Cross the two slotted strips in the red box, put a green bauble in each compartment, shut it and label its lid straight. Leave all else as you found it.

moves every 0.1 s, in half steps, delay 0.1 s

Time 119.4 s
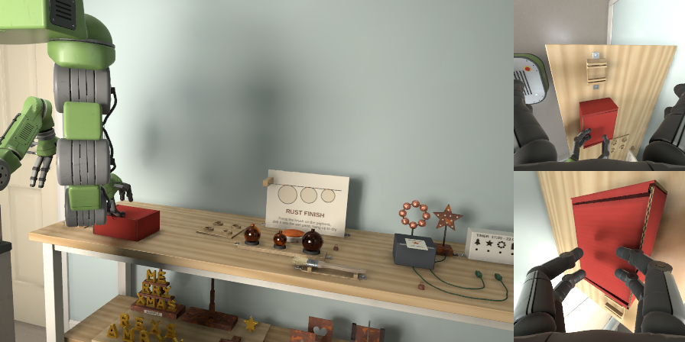C509 R378592585520574564478567429045t519470647i518531647m482532647r482470646e395565476 L317569596510594532526466590126t518601627i518398629m482397628r482603628e306555513

R500484498
R500486500
R500488498i500499500m500499500
R500486498
R500486498
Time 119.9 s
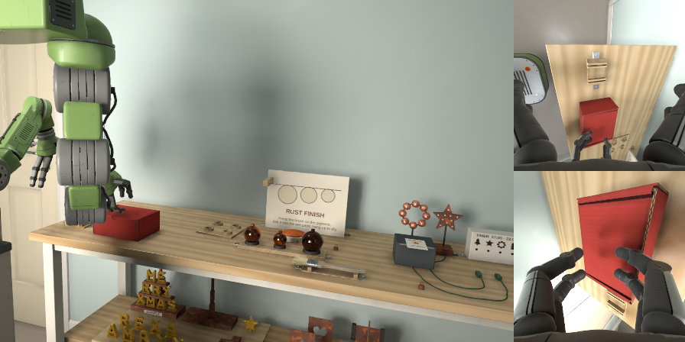C509 R378589585521574564478567429044t519470647i518530647m482530646r482470646e394564477 L317569596510594533526466590126t518601627i518398629m482397628r482603628e306555513

R500486498
Re500488504
hold
R500498498
hold
